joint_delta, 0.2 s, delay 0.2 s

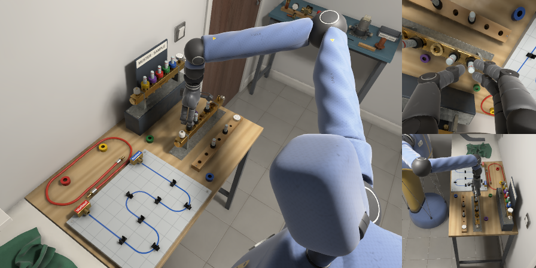R joints 118 46 -127 106 -71 14 24, 749 -349 167, 0 0 -100, -53 85 0, 16, tips 0 -20 177, 15 19 178, -15 18 178. Torso joints 735. Camera 85 301 1118, 45 -49 -75, -67 -74 9

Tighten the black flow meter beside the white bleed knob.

R525483457502533514063499t500500500i500500500m500500500
